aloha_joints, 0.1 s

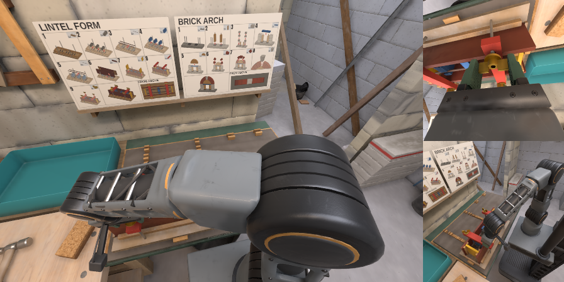R joints -64 3 116 -13 57 72, 256 329 204, 21 0 -98, 1 100 0, 51. Torso joints 525. Base. Head -12 44. Camera 20 150 677, 70 -15 -69, -21 -98 0
[-1.123, 0.053, 2.025, -0.227, 0.986, 1.257, 0.54, 0.525, 0.000, 0.000, 0.000, -0.209, 0.767]

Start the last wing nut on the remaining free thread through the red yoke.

[-1.133, 0.083, 1.996, -0.239, 1.045, 1.590, 0.44, 0.525, 0.000, 0.000, 0.000, -0.208, 0.766]
